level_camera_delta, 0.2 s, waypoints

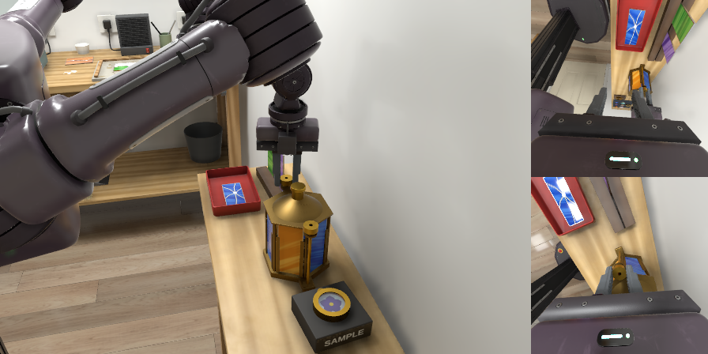R 37 445 726, 0 100 0, 100 0 -5, 23. L -121 326 894, 14 80 -59, 98 0 22, 45. Base. Camera 1449, 0 52 85, 100 1 0

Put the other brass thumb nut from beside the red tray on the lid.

R500501498500554500477 L500500500 B500500500
